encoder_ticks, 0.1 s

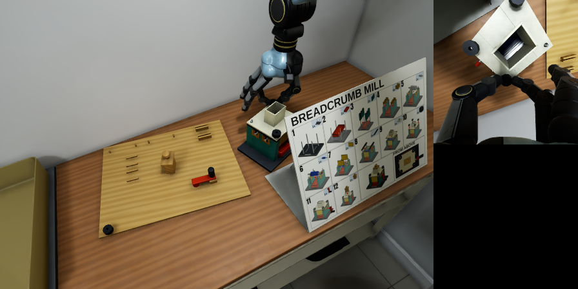R joints 21 43 15 103 -12 35 -62, 723 -107 144, 3 5 -100, 48 88 5, 17, tips 0 -19 175, 30 94 176, 0 21 176, -30 98 175. Torso joints 627. Base. Camera 220 311 653, 62 -25 -74, -45 -89 -8
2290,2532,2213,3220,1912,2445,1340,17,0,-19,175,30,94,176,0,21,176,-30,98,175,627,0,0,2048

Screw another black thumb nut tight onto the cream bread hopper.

2269,2527,2185,3224,1940,2436,1420,3,0,6,163,30,94,176,0,-15,158,-30,97,176,627,0,0,2048
